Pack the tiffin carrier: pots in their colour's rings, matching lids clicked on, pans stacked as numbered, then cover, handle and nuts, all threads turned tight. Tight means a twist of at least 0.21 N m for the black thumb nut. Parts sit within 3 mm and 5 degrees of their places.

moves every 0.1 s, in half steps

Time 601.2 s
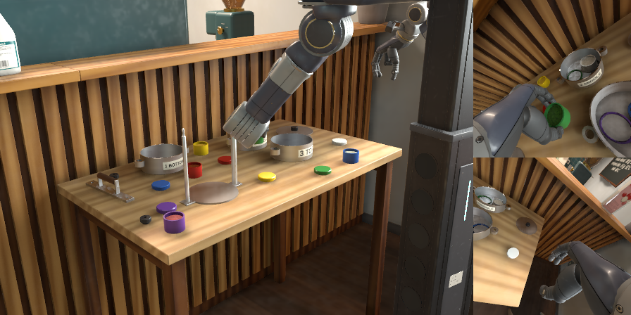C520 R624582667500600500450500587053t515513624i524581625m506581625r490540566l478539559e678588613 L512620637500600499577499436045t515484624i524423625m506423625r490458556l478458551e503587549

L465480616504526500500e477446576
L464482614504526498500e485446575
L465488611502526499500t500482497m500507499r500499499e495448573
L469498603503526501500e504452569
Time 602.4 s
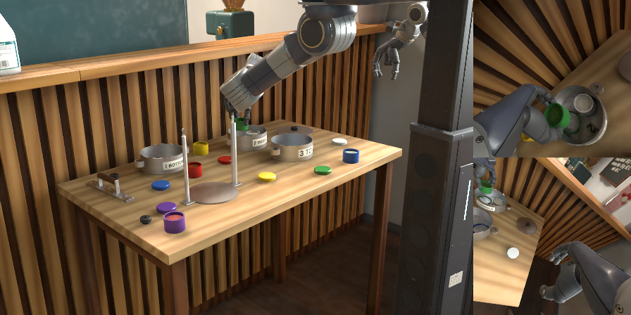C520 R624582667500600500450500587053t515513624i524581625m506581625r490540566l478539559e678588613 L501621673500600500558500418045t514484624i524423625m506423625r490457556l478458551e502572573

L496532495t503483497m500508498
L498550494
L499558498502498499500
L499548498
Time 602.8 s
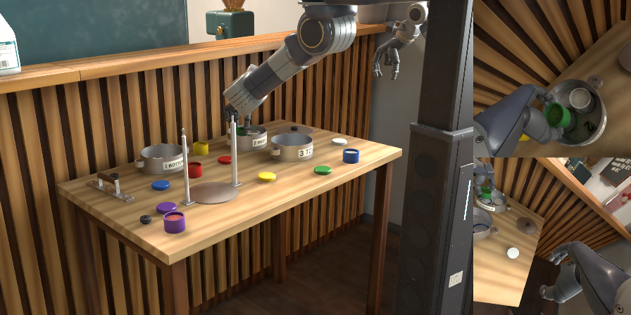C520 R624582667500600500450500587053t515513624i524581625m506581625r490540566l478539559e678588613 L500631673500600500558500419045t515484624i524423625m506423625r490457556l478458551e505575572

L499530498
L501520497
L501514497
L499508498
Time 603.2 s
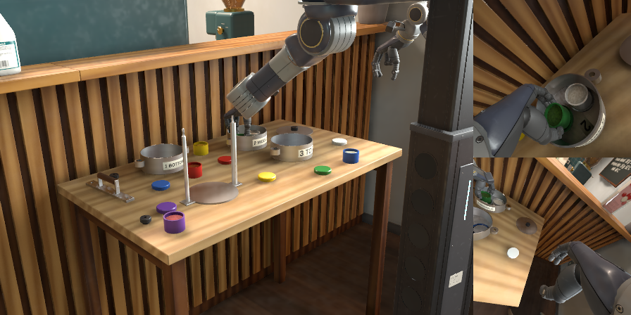C520 R625582667500600500450500587053t515513624i524581625m506581625r490540566l478539559e678588613 L500636673500600501558501419045t515484624i524424625m506424625r490457556l478458551e506576572

L499506498
hold
hold
L499498498
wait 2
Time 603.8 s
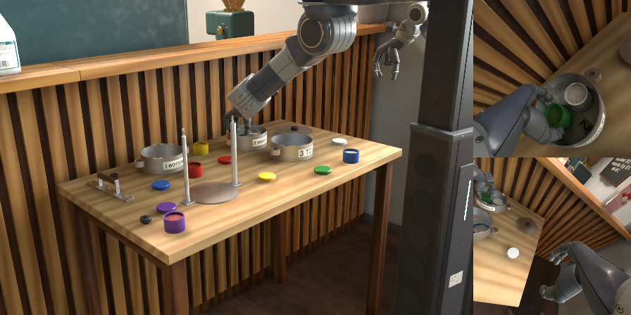C520 R624582667500600500450500587053t515513624i524581625m506581625r490540566l478539559e678588613 L500636673500600501558500419046t515485624i524423625m506423625r490457556l478458551e507576572

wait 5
Li499508499m500506499
Lt500492499i500504499m500503499
Lt500501500i500499500m500500499
Lt500502500i500498500m500498500
Lt500502500i500497500m500497500
Lt500502500
Li500498500m500498500
L501490497
L501476497
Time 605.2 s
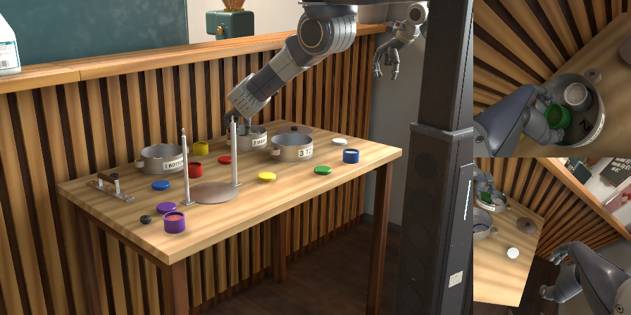C520 R624582667500600500450500587053t515513624i524581625m506581625r490540566l478539559e678588613 L501636673500600501558500419053t515488624i524420625m506420625r490457556l478458551e506576572

L497458497i500499500r500501504l500501503
L493446494t500499500
L475448486500494500500r500502507l501502506
L445462475500482500500
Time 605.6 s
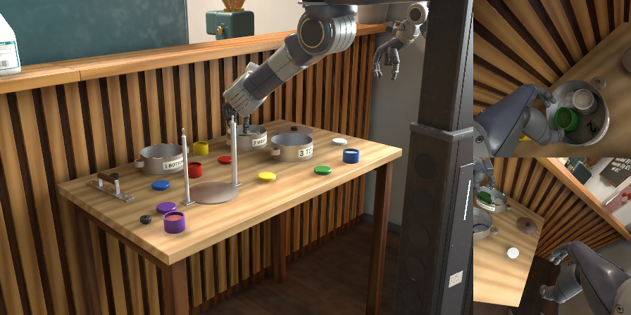C520 R625582667500600500450500587053t515513624i524581625m506581625r490540566l478539559e678588613 L498626672500600501560501420053t515488624i524419625m506420625r490459560l478460555e503575571

L419476466500468500500r500500503l500500503e479490487
L404486459500456500500m501499500r500500502l500500502e481488490
L397490458500452500500r500500502e484488493
L399492459500456500500e486488497
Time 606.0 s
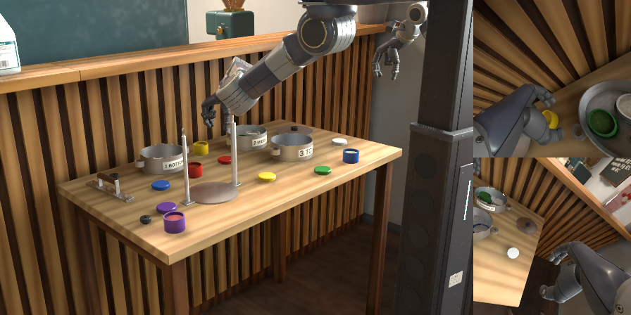C520 R624582667500600500450500587053t515513624i524581625m506581625r490540566l478539559e678588613 L478622664500600501581500441053t515487624i524419625m506419625r490459564l478461558e499573568

L419496466500466500500r500500502l501500501e489488500
L447498476500478500500
L471496486500488500500
L489498494
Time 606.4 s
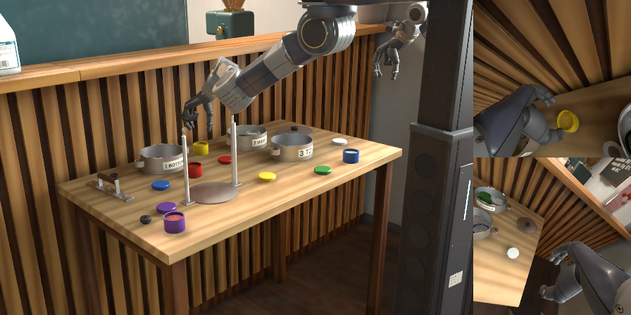C520 R624582667500600500450500587053t515513624i524581625m506581625r490540566l478539559e678588613 L465622659500600501590500457053t515487624i524419625m507419625r490459566l479461559e497571567

hold
hold
L503502497t500501500i500499500m500499500
L503518497499498503500t500506500i500494500m500494500
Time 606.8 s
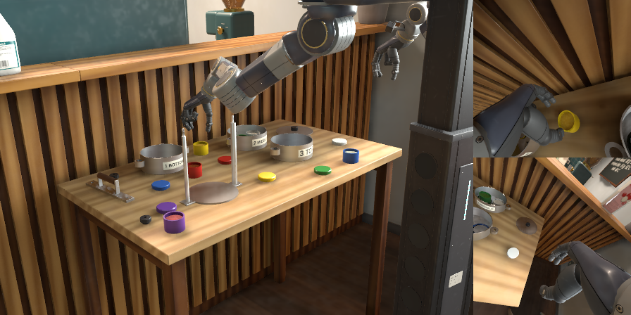C520 R624582667500600500450500587053t515513624i524581625m506581625r490540566l478539559e678588613 L465622658500600501591500458054t515488624i524418625m507418625r490459566l479461559e498571567

L503536497
L506554498
L504562498
L501550497
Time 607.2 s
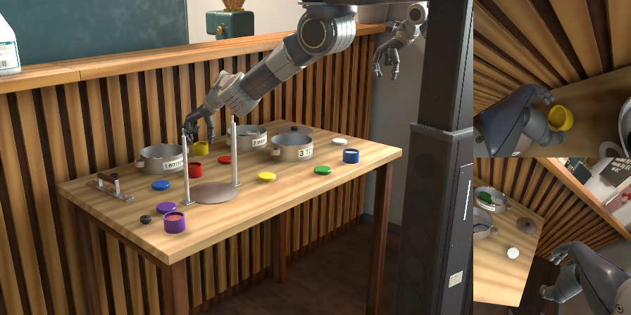C520 R624582667500600500450500587053t515513624i524581625m506581625r490540566l478539559e678588613 L465633658499600500591501458064t515493624i524413625m507413625r490459566l479461559e501574568

L501530497500500500500
L501514497
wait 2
L501498497
hold
Lt500490500i500509500m500508500
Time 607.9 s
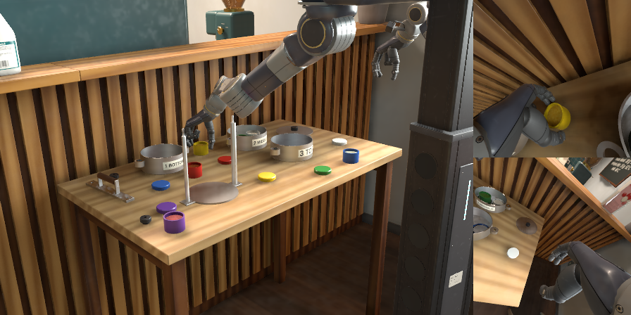C520 R624582667500600500450500587053t515513624i524581625m506581625r490540566l478539559e678588613 L465637658499600500591500458064t515493624i524413625m507413625r490459566l479461559e502575569

Lt500487500i500512500m500512500
Li500512500m500512500
Lt500497500i499500500m500501500r500500499
Lt501491499i499502500m499500500r500500497l500500498
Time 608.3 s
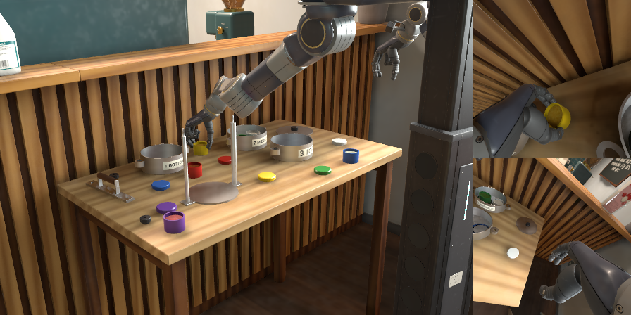C520 R624582667500600500450500587053t515513624i524581625m506581625r490540566l478539559e678588613 L465637658499600500591500458047t515485625i524423626m507423625r490459566l479461559e502575569

Lt502484497i499505499m499503498
L499488498t501484497i499507499m500506498r500500497l501500497
L499472498t501483497i499511498m500509498r500500497
L491448489l501500498
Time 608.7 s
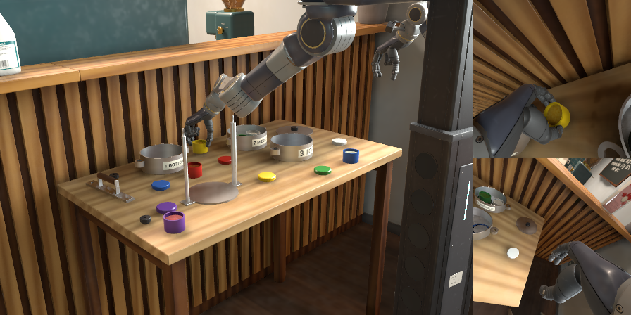C520 R624582667500600500450500587053t515513624i524581625m506581625r490540566l478539559e678588613 L465635658499600500591501458045t515482624i524421625m506422625r490459562l479461556e501574569

L475426471500504500500r500500497l500500498e466486469
L453428448500516500500l500500498
L434450428500538500500
L422474415499550498500r500499497l500499498
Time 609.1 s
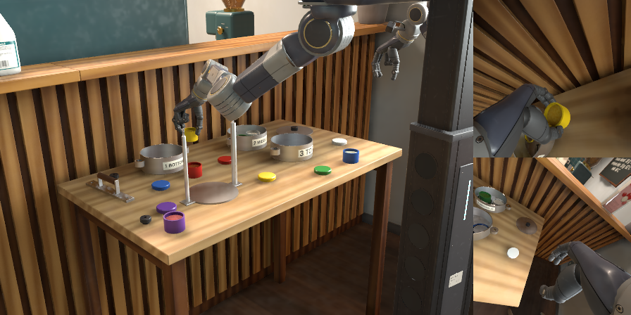C520 R625582667500600500450500587053t515513624i524581625m506581625r490540566l478539559e678588613 L456621648499600500584501446045t515482624i524422625m506423625r490460560l479460554e493574555

L416488409499548498500e472500410
L417496408500544500500e477494423
L419498412500542500500t500483497r500499498l500499498e483490438
L434498428500536500500e485488458
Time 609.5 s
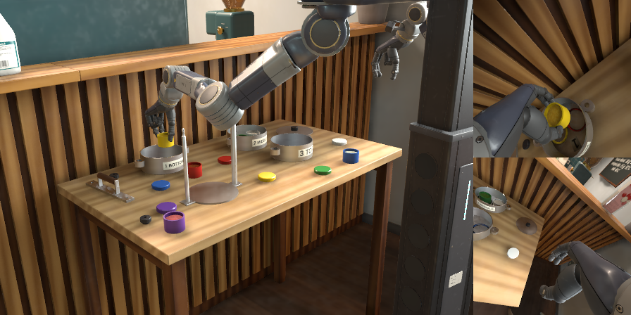C520 R624582667500600500450500587053t515513624i524581625m506581625r490540566l478539559e678588613 L437620629500600500561500421045t515482624i524422625m506423625r490459557l479459552e488573538

L454496450501526502500
L475496471501514502500
L493498488498506501500
hold
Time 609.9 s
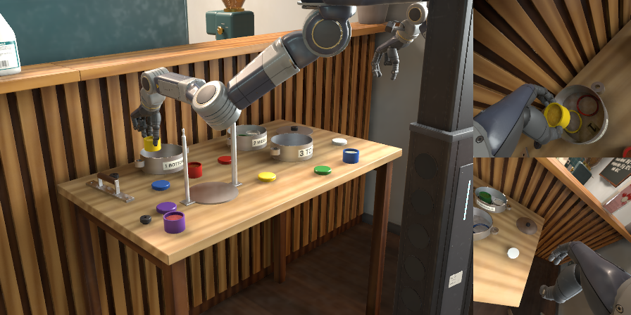C520 R624582667500600500450500587053t515513624i524581625m506581625r490540566l478539559e678588613 L430620621499600500550500413045t514482624i524422625m506423625r490458556l478459551e487572534

L503498501500500500500
hold
L502506499
L502524499500502500500
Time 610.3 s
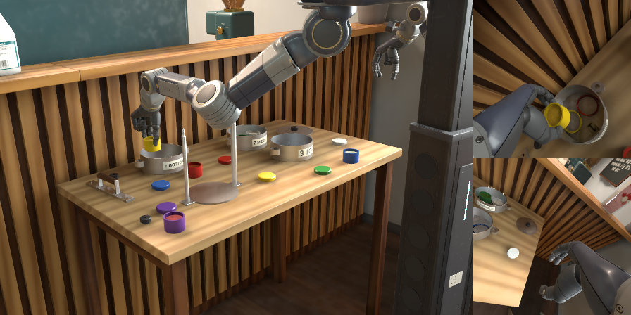C520 R624582667500600500450500587053t515513624i524581625m506581625r490540566l478539559e678588613 L430620622499600500550500413045t514482624i524422625m506423625r490458556l478459551e487572534

L502544499
L502560499
L502556499
L502538499
